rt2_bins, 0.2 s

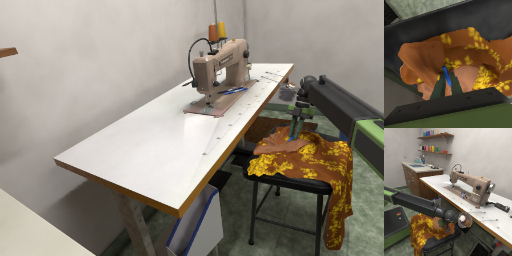R 485 -650 548, 12 40 -91, -95 30 0, 16. Camera 318 400 1175, 52 -71 -47, -84 -53 -14

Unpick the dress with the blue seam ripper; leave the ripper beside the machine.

0 128 128 128 128 128 128 255
